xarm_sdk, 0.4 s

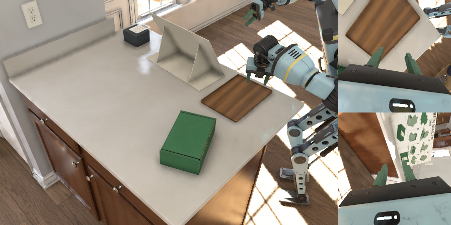R 501 -275 151, 56 71 -43, 27 34 90, 40. L 429 335 171, 0 -30 -95, -100 0 0, 60. Base. Camera 535 1492 969, 17 -73 -66, -97 -23 0
right.set_servo_cartesian([500.8, -275.3, 150.9, 115.6, 0.2, 141.6])
right.set_gripper_position(306)
left.set_servo_cartesian([429.3, 335.4, 171.2, -179.7, -17.7, -90.2])
left.set_gripper_position(467)
base.move(0.0, 0.0, 0.0)

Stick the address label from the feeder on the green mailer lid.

right.set_servo_cartesian([500.5, -275.0, 151.1, 115.6, 0.2, 141.6])
left.set_servo_cartesian([428.8, 335.5, 171.4, -179.7, -17.7, -90.2])
base.move(3.9, -9.8, 0.2)
